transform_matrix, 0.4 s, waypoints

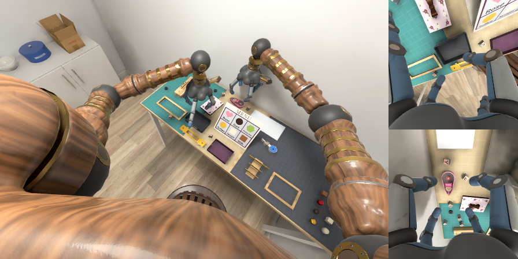R 813 -60 155, 0 0 -100, -41 91 0, 109, tips 0 -64 179, 64 0 179, 0 64 179, -64 0 179. L 600 165 187, 0 0 -100, 0 -100 0, 71, tips 0 46 179, 144 0 159, 0 -45 179, -144 0 159. Camera 100 22 870, 44 15 -88, 32 -95 0
right matrix: -0.914 -0.405 0.001 0.813 -0.405 0.914 -0.002 -0.060 -0.001 -0.002 -1.000 0.155; gripper: 0.109; thumb: 0.000 -0.064 0.179; index: 0.064 0.000 0.179; middle: 0.000 0.064 0.179; ring: -0.064 0.000 0.179
left matrix: 1.000 0.000 -0.002 0.600 0.000 -1.000 0.000 0.165 -0.002 0.000 -1.000 0.187; gripper: 0.071; thumb: 0.000 0.046 0.179; index: 0.144 0.000 0.159; middle: 0.000 -0.045 0.179; ring: -0.144 0.000 0.159

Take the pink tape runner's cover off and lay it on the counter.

right matrix: -0.914 -0.405 0.002 0.813 -0.405 0.914 -0.002 -0.061 -0.001 -0.002 -1.000 0.082
left matrix: 1.000 0.000 -0.001 0.600 0.000 -1.000 0.001 0.164 -0.001 -0.001 -1.000 0.113; gripper: 0.072; index: 0.146 0.000 0.158; middle: 0.000 -0.046 0.179; ring: -0.146 0.000 0.158
